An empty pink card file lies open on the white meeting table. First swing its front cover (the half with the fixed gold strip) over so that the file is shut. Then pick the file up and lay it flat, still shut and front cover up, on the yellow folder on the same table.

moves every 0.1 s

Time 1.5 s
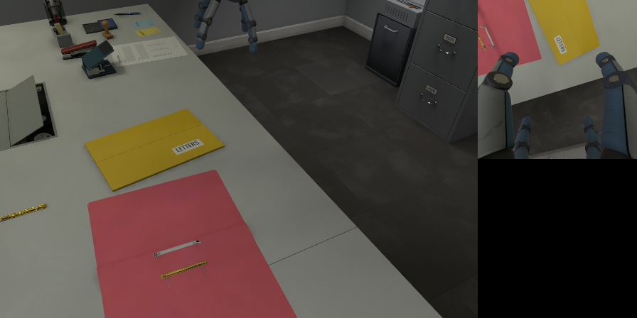C540 R491593479487599498560509580150t500414647i586500647m500586647r414500647e561555492

hold
Rt500498499i503500499m500503499r497500499
Rt500490495i510500495m500510495r490500495
Rt500481488i520500489m500520489r480500489
Rt500477483i524500484m500524484r476500484
Rt500482485i520500486m500520486r480500486
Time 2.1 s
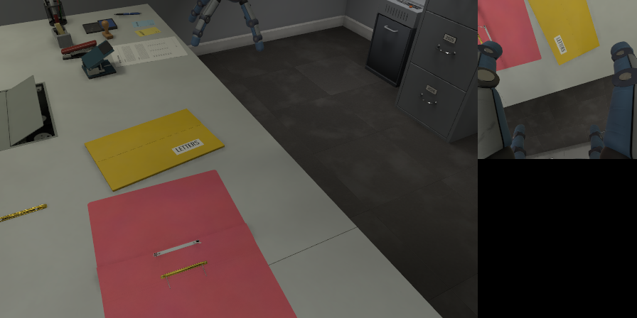C540 R491593479487599498560509580150t500393633i606500635m500606635r394500635e561555492

Rt500491491
hold
hold
R499501499
R497504493499499501500
R494509484499497503500
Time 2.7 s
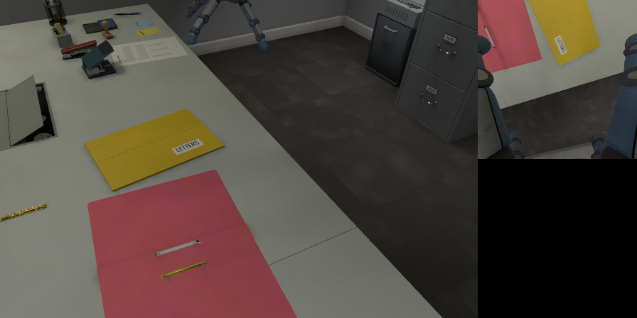C540 R491593478487599498559510580150t500388627i614500629m500614629r386500629e561555492

R490518471498495505500
R487525461497494507500
R487527456497493508500
R489527456497493508500
R492527457497493508500
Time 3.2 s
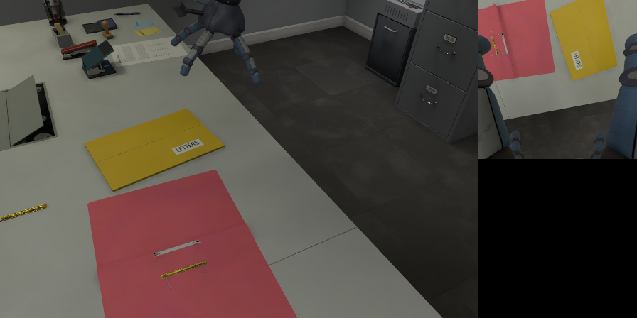C540 R485606458476597492549519585150t500388627i614500629m500614629r386500629e562555485

R495527458498493509500
R499527459498493509500
R501525462498494509500
R501519472499495507500
R502512481499496505500
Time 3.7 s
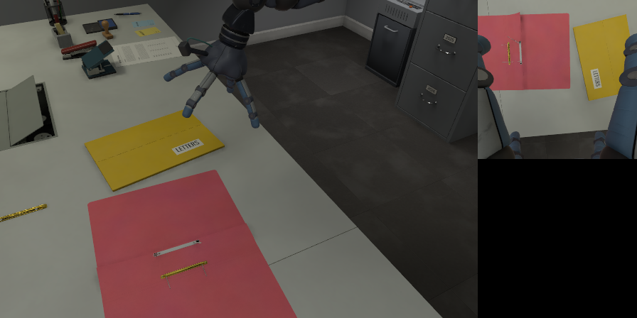C540 R483619438464592486535527589150t500388627i614500629m500614629r386500629e565555477

R500506492
R501503498
hold
hold
hold
B505506500
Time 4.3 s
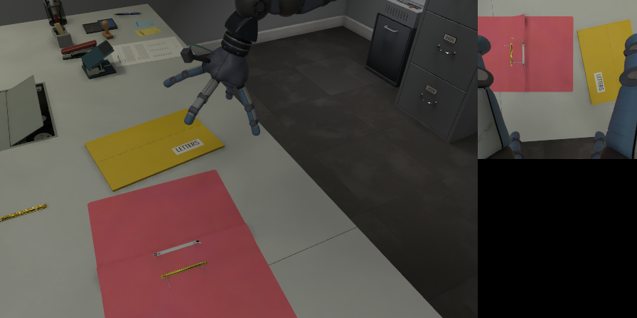C540 R484620436463591484533529590150t500388627i614500629m500614629r386500629e566555476

B513515500
B522526500
B529535500
B535543500
B539547500
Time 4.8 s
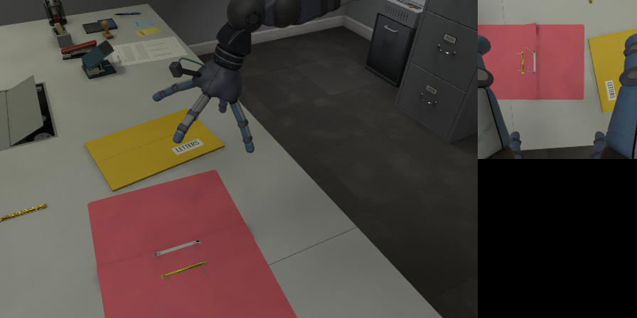C540 R479620418463591484533529590150t500388627i614500629m500614629r386500629e562555458

B540549500
B539547500
B536544500
B531537500
B524529500
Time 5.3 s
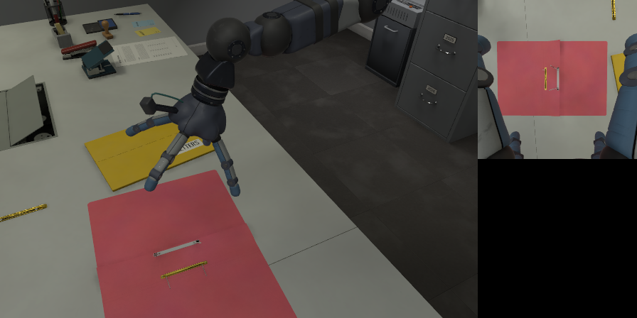C540 R472620387463591484533529590150t500388627i614500629m500614629r386500629e554555428

B516519500
B507508500
hold
hold
hold
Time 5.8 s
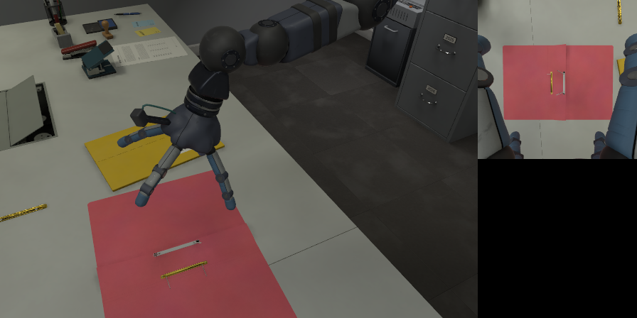C540 R471620381463591485533529590150t500388627i614500629m500614629r386500629e553555422

hold
hold
R500501500
R500505500e500505500
R500510500e500511500
R500516500e500517500
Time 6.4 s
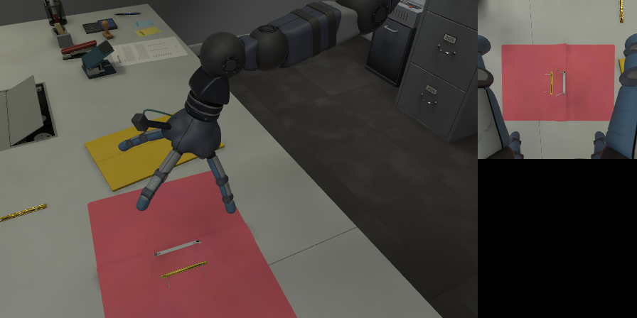C540 R471623381463591484533529590150t500388627i614500629m500614629r386500629e553557422

R500521500e500520500
R500526500e499521500
R500526500e499521500
R500523500e500521500
R500521500e500521500
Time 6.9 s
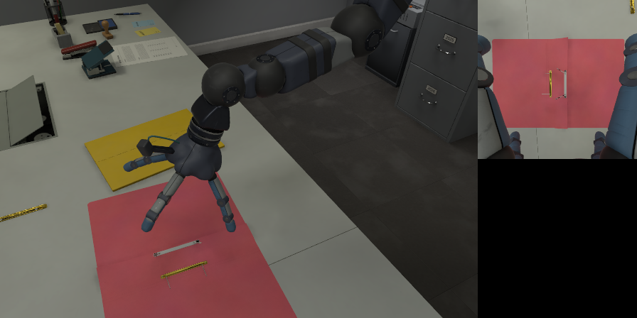C540 R471636381463591484533529590150t500388627i614500629m500614629r386500629e553568421

R500521500e500521500
R500520500e500521500
R500520500e500521500
R500521500e500521500
R500521500e500521500
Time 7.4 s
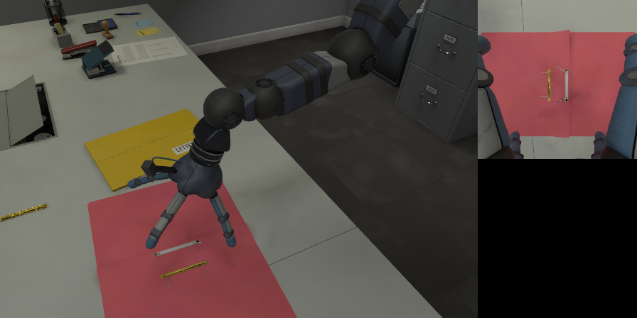C540 R471648381463591484533529590150t500388627i614500629m500614629r386500629e553579421

R500519500e500521500
R500519500e500521500
R500521500e500521500
R500522500e500521500
R500520500e500521500
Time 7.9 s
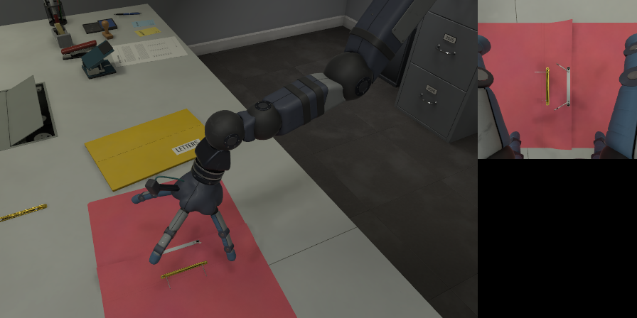C540 R471659381463591484533529590150t500388627i614500629m500614629r386500629e553590421

R500520500e500521500
R500520500e500521500
R500518500e500521500
R500512500e501519500
R500506500e501511500
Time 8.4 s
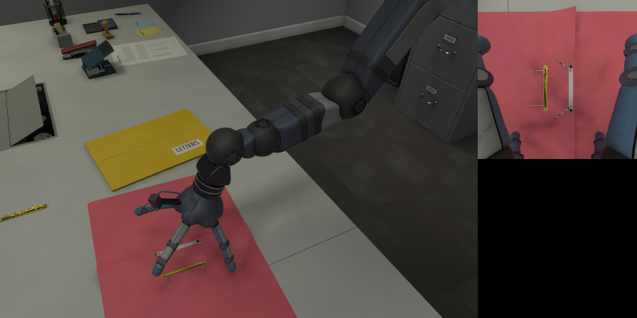C540 R471667381463591484533529590150t500388627i614500629m500614629r386500629e553601422

hold
hold
hold
hold
R500506499501500498500
R500511499502500497500
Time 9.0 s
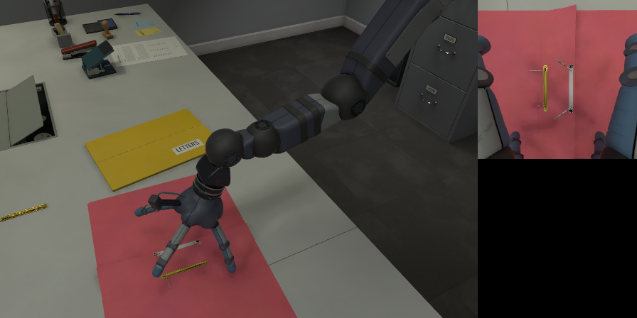C540 R471668381464592485534528590150t500388627i614500629m500614629r386500629e552601421

R499513498502500496500
R500513499501500496500
R500511499
R501509500500500499500
R501507500
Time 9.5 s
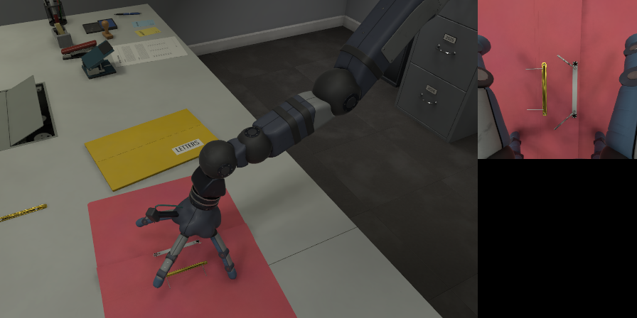C540 R471674380468594487535525590150t500388627i614500629m500615629r386500629e548597419

R499506500
Rr501500500
Rm500498502
hold
R501504501500500501500m500497502r501500501
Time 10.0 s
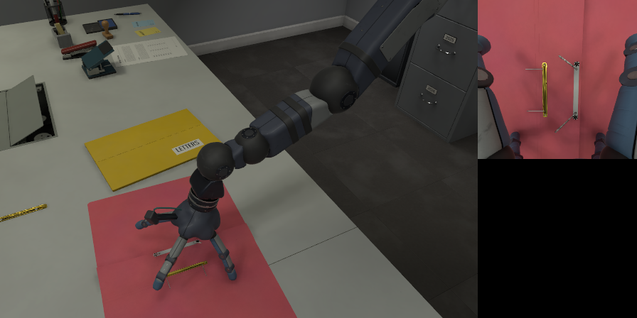C540 R471675380469594487535524591150t500388627i614500629m500616627r386500628e546596418

hold
Rm499497502
hold
R501505500m500497502
R501507500
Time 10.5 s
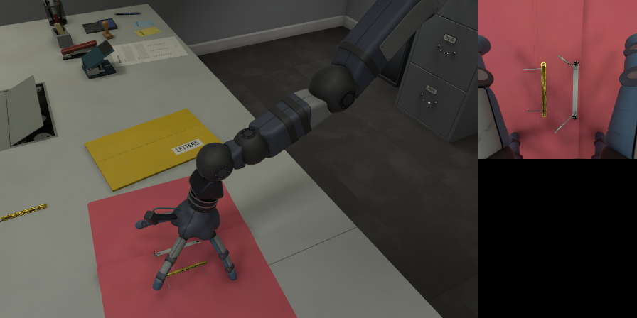C540 R470675380470595488535523591150t500388627i614500629m500615628r384500628e546595418

Rr503500502
hold
Rm499497502
hold
Rr502501501 B499500500
Rr502502501 B494500501
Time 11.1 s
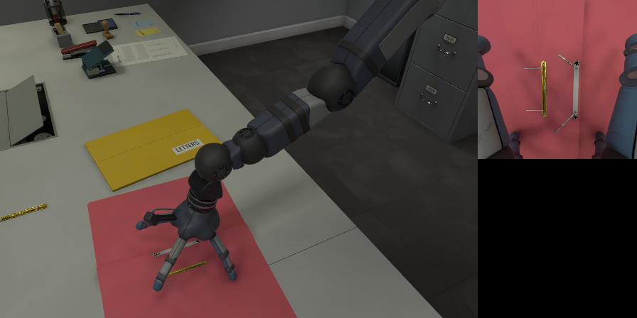C540 R471675380471595488535522591150t500388627i614500629m501614629r386499629e545594417

Rm498498501 B483500502
B470501504
R506508503 B459502506
Rr498503499 B450502507
Rm496501499r498504499 B442502508
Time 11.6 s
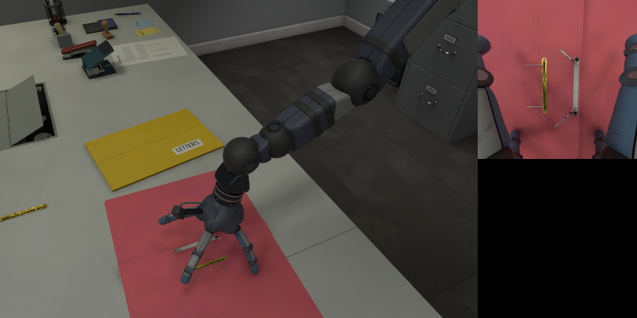C540 R486675385470595487533523591150t500388627i614500629m502612630r388498630e560594423

Rm496502498r498504498 B437503508
Rm495503498r499503499 B434503509
B434503509
Rm496503498 B436502509
Rm497501499 B442502508
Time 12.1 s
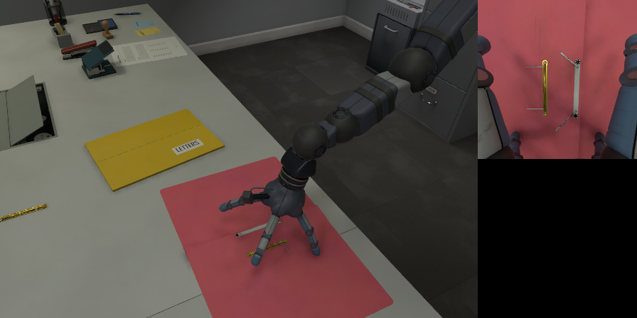C540 R520675396471595486531523592150t500388627i614500629m499615628r386500629e593594437

B449502507
Rm499499501 B457502506
B468502504
Rm499499501 B480501503
Rm499498501r499502499 B492500501
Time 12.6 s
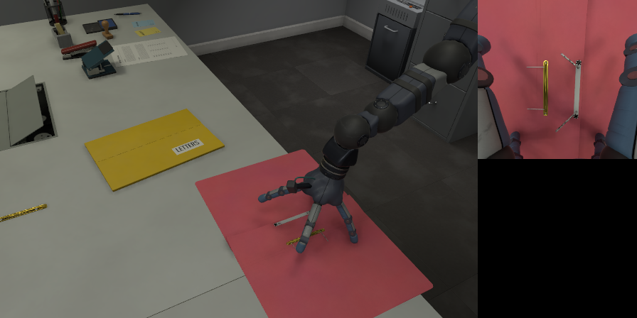C540 R540675403471595485529523593150t500388627i614500629m499616627r386500629e612594445

hold
Rm500498502
Rm500499501
hold
Rm500497502r499502499
Rm501497502
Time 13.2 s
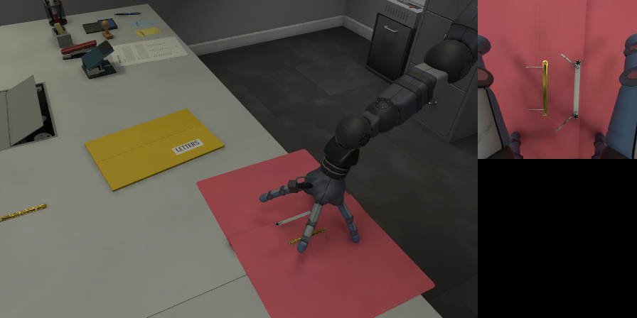C540 R540675403471595486529523593150t500388627i614500629m499615628r386500628e612594445

hold
hold
R503495501501496502500t500503502i498500501m501497502r502501501
R506489501502490504500t500505504i494500504m501494504r506500504
R507482501502482509500t500506505m500494503
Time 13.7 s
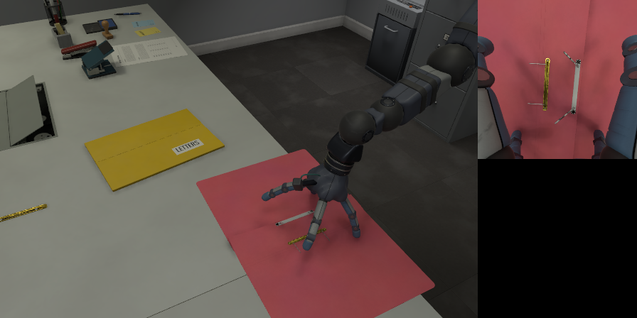C540 R542672403470594486520521596150t500391630i611500631m500610631r390501631e615597446

R510478501504474512500t500505504i495500502m500494503r506499503
R516477500508465517500t500503503i496500502m500494503r506499503
R522480499511459521500t500504504i495500503m500495504r506500503
R530485500514457522500i495500504m500494504r505500504
R532487499516458524500t500504504i493500505m500495504r505500504
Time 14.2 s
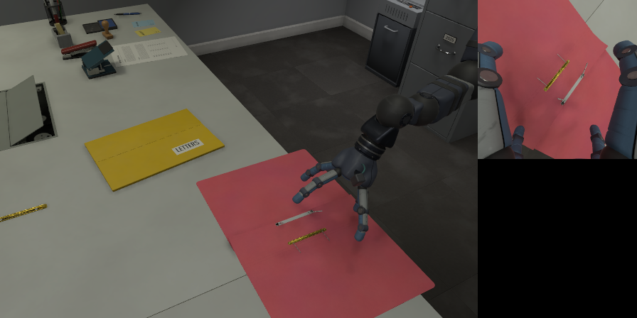C540 R552661403453585475451498587150t500397636i603500636m500601637r398500636e634611455

R534490496518459525500t500505504i491500506m500495504
R536494496519461526500t500506504m500496503r506500504
R536496495520462527500t500506504i494500504m500495504r505500504
R536497496521464528500t500506504i495500504m500494504r506500504
R535498495523466529500t500508505i495500503m500494504r505500503
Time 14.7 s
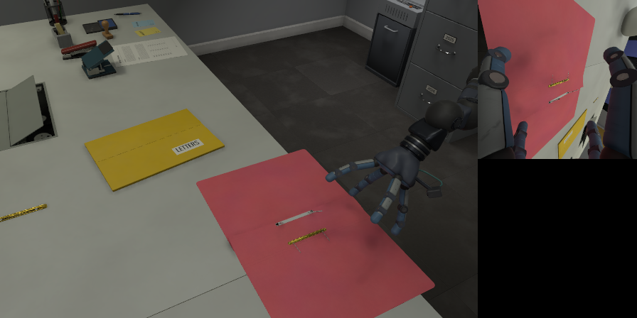C540 R571658400436568464423442527150t500406642i594500642m500594643r405500642e655618468

R533501495524467530500t500510505i493500504m500493504r507500504
R531506495525469531500t500509504i493500504m500493504r509500505
R528511496526471532500t500508502i493500503m500493503r511500504
R524516496528474532500t500506500i494500501m500493501r510500502
R519519497528476533500t500504500i493500501m500494501r504500501
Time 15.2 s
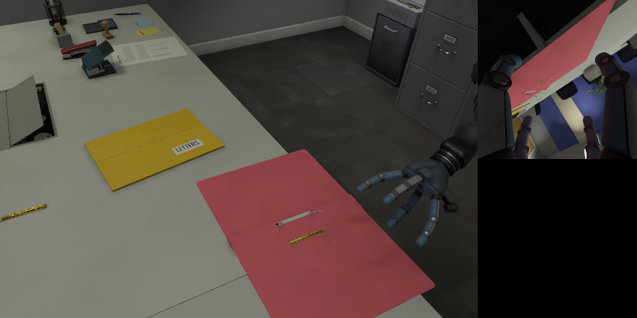C540 R585662398425547454472414458147t500419647i584500647m500583647r419500647e663619481

R514520498526479531500t500503500i495500500m500496500r504500500
R511520500524482529500t500504500i494500500m500495500r504500500
R507518500519487523500t500507500m500492500
R505516501513491516500t500503500i495500500m500496500r505500500
R502512501507496508500t500504500i495500500m500497500r504500500
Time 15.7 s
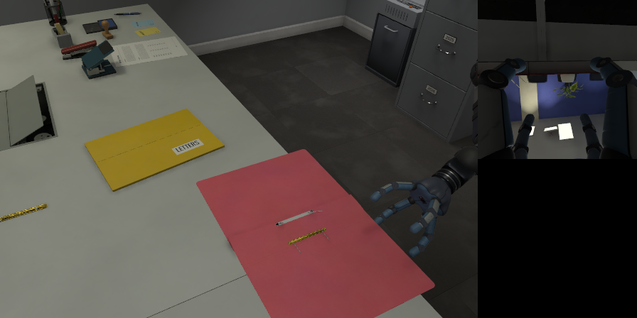C540 R589671398421531448520433429133t500426647i575500647m500575647r425500647e663619480

R501509501t500503500i495500500m500497500r504500500
R500505500500500500500t500501500i496500500r504500500
R500502500t500501500i496500500m500497500r504500500
Rt500502500m500497500r504500500
Rt500503500m500497500
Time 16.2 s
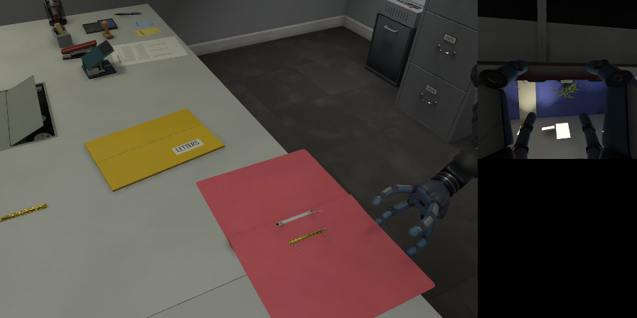C540 R590673398420531448521433428125t500430647i570500647m500571647r431500647e663619479

Ri494500500m500496500r505500500
Rt500512501i480500501m500482501r519500501
R497500499t500501500i501500500m500499500r499500500
R492500496i506500499m500503499
R487500493t500496499i507500499m500505499r494500499
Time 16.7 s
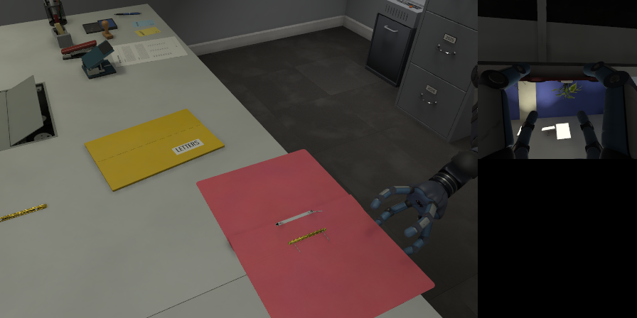C540 R587673397420531448521433429117t500433647i566500647m500566647r434500647e662619478

R482500490499500500500i498500499m500499499r502500499
R481500490498501499500t500510501i482500500m500483500r518500500
R484498490497502497500t500505500i498500500m500499500r501500500
R490496494494502496500t500505500i499500500m500499500r499500500
R496493498491503494500t500496499i502500500m500501499r498500499
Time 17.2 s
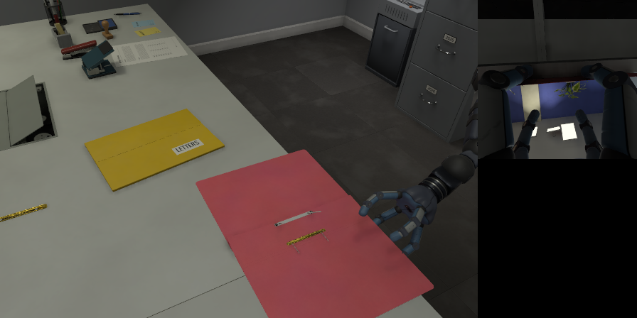C540 R580672393420531448516427433105t500439647i560500647m500560647r439500647e660619472

R500489502489504493500t500507500i481500498m500481498r519500498
R501485504486506491500t500523498i460500492m500461492r540500492
R501483507482507490500t500540491i445500479m500446480r555500479
R500479509479508490500t500537488i458500482m500458482r542500482
R498478513476509490500t500522492i480500490m500480490r520500490
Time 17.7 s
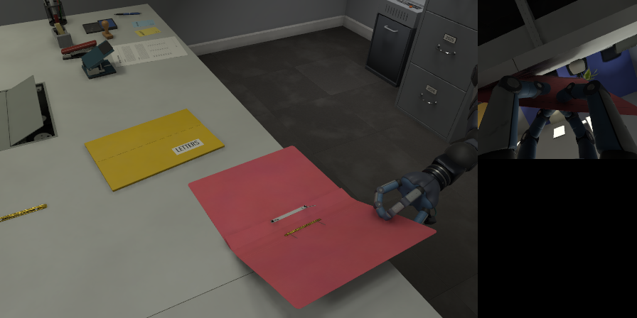C540 R580664395420529448497411455020t500475640i510499632m499511633r490500632e662619477

R496476515473509489500t500498502i508501506m501508506r491500507
R493477518471509489500t500486508i521503512m500521512r478500513
R491478522470509489500t500479509i531503513m500531513r469500513
R490480525469509489500t500490505i519501508m500519508r480500508
R489483527469509489500t500493502i512500503m500513503r487500503
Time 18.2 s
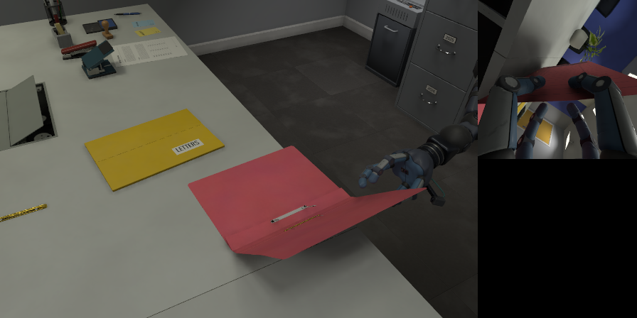C540 R575651407415518450472405514057t500463646i536500646m500536646r464500646e667618486

R488487528469509488500t500500501i502500501m500502501r498500501
R487491530469508487500
R488494530469507487500t500503500i497500500m500497500r503500500
R489498529469507485500t500503499
R490501525470507484500t500512496i483500495m500483495r516500495
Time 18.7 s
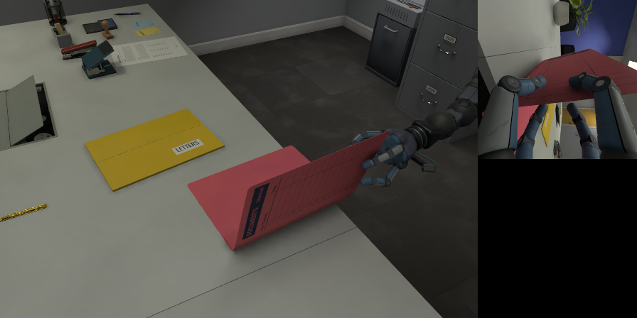C540 R569647423412513454457438565054t500465646i535500646m500535646r465500646e675617489

R490504524470508482500t500503500i498500500m500498500r502500500
R489507523471508481500t500504500i494500499m500494499r506500499
R488509522471508480500t500496502i505500502m500506502r495500502
R487512522472508480500
R486517523473508480500
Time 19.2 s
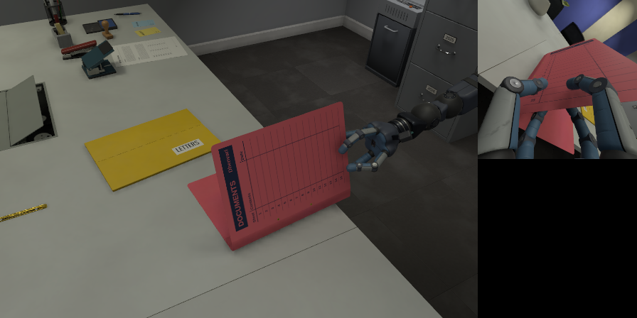C540 R563653435412521458457497590049t500467647i532500646m500532646r468500646e678617484

R486521522474508481500r498500501
R487523519475508483500
R489523516478507485500
R492522513481507487500
R494520509484506489500
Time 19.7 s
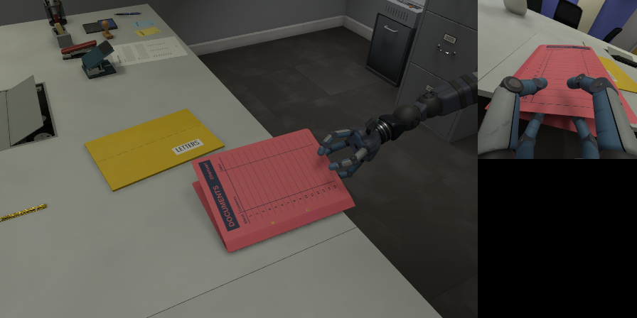C540 R557665444413529459475544586050t500467647i532500646m500533646r466500647e671618479

R496516506487504492500
R499511506491503494500
R506507506495502496500
R516505508497501498500
R525504513498501499500
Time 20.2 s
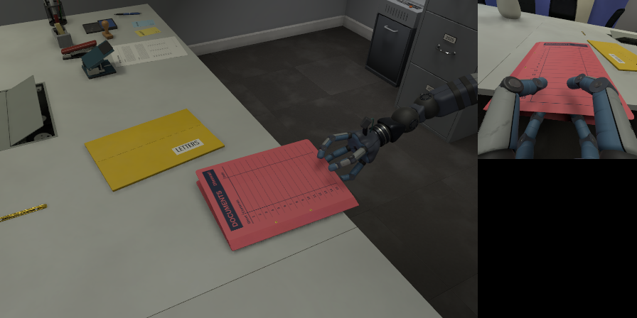C540 R561669448414531459482557580050t500467647i532500646m500533646r466500647e671619478

R529503514498501499500
R526502512
R517501509499500500500
R508500504
hold
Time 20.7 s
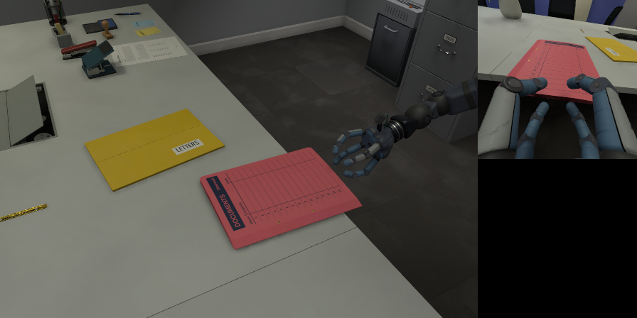C540 R570670452414531459483559579050t500467647i532500646m500534646r467500647e678617473

hold
hold
R504509497495502502500t500499500i502500500r499500500
R507518493491504504500
R507522491489505505500
R502520490490505505500
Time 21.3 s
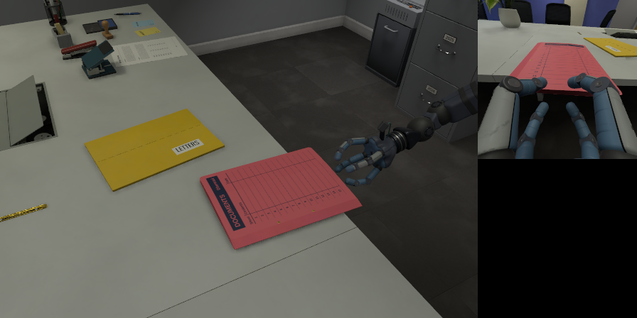C540 R572676450411522460484566573051t500466647i534500646m500534646r466500647e675618475

R494512491494503503500
R486504492t500502500i499500500m500499500r502500500
R481500493t500501500
R481500492t500504499i494500499m500494499r507500498
R484500493t500501500i499500500m500499500r502500500
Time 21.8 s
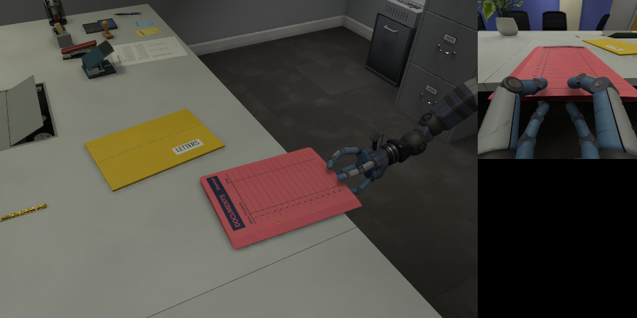C540 R565679445409517462484569570048t500468646i533500646m500532646r468500646e666619478

R489500495t500504500i497500500m500497500r504500500
R494500497t500504501i496500501m500497501r503500501
Rt500504500r504500500
R499500500t500505500i495500500m500496500r505500500
Rt500505500i494500500m500495500r505500500
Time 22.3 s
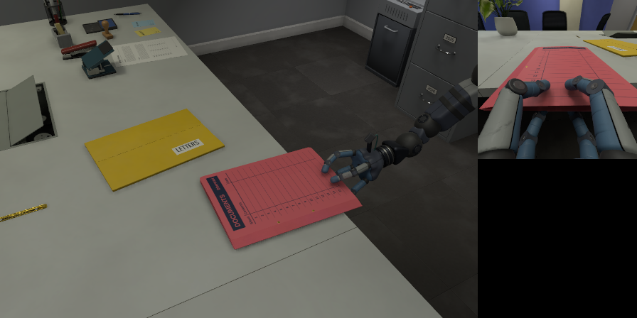C540 R562679444409518462484569570038t500474647i527500647m500528647r474500647e663619478

Rt500505500i494500500m500495500r505500500
R500499500t500505500i495500500m500495500r505500500
Rt500505500i494500500m500495500r505500500
Rt500505500i494500500m500495500r505500500
Rt500505500i494500500m500495500r505500500
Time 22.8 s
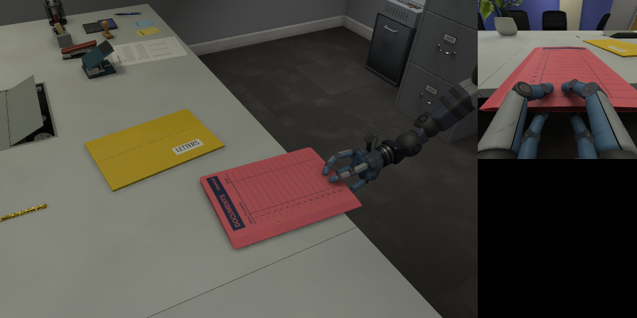C540 R562678444409518462484569570023t500481647i520500647m500521647r480500647e663619478

Rt500500499i499500500m500494500r501500500
R500500500t500503498i496501498m500497498r504499498
R500495500499500501500t500507496i490501495m501492495r510499495
R500487500498500503500t500511495i485501492m501487493r515499493
R498477501496500510500t500508497i488501495m501490496r512499495
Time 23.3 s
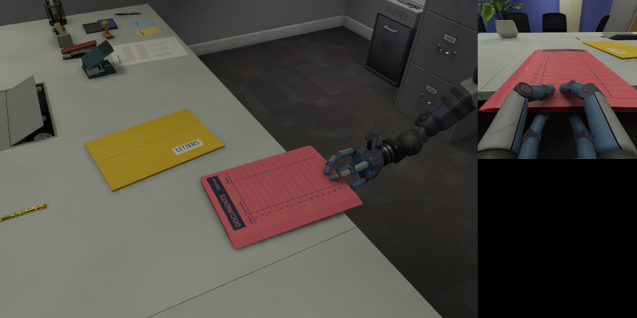C540 R562676444409515461483570569018t500484646i516499646m499517646r483501646e664619478

R494467502494500515500i491502496m502490496r510498495
R484462505495500513500r509496495
R477462507497500508500t500508496i490504495m503491496r510495495
R476470507t500510495i487505493m503490495r511494495
R481480506t500511494i486506492m503489494r512494494
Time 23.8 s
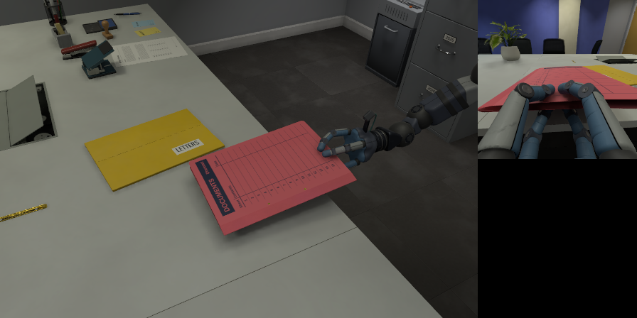C540 R554658447408497461470570565015t500484646i515497646m498515645r485503645e662619478

R490490504r512493495
Rm504489495
Ri487506493r512492494
hold
hold
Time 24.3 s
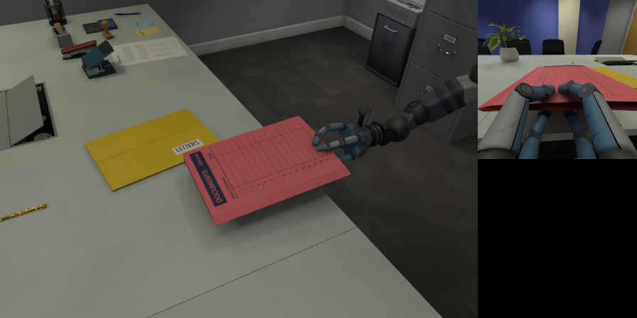C540 R551655448408497461470571564015t500484646i515497646m498515645r485503645e661619478

Ri487507493m505489495r512490494 B500499500
B501493502
B502484504
B503473507
Ri487508493m506490495r512489494 B504464509
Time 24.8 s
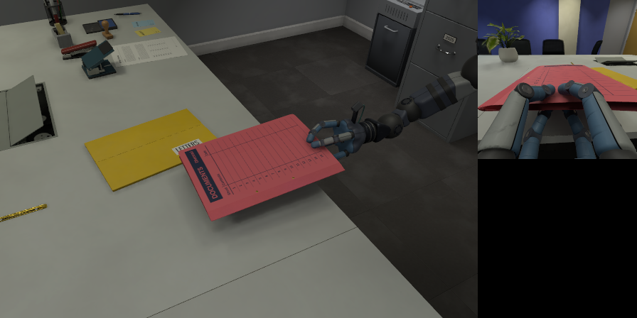C540 R547656452408497460470571564015t500484646i515497646m498515645r485502645e658619483

B505456512
B506449514
Ri487509493m507490495 B507442515
B508437516
B508434518
